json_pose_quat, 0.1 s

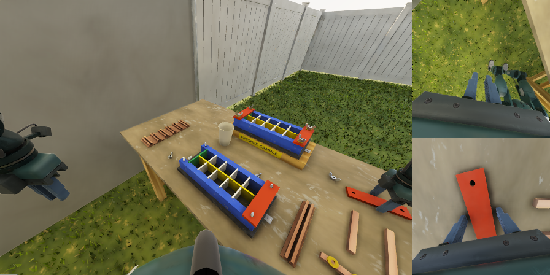R 384 -663 15, 1 0 -100, -86 50 -1, 66. L 297 369 214, 0 0 -100, -1 -100 0, 17. Base. Head 0 38. Camera 116 0 535, 79 0 -62, 0 -100 0
{"right": {"position": [0.384, -0.663, 0.015], "rotation": [0.005, -0.499, 0.867, -0.001], "gripper": 0.066}, "left": {"position": [0.297, 0.369, 0.214], "rotation": [0.002, -1.000, 0.004, 0.002], "gripper": 0.017}, "base": [0.000, 0.000, 0.000], "head": [0.000, 0.663]}

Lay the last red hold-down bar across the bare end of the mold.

{"right": {"gripper": 0.026}}
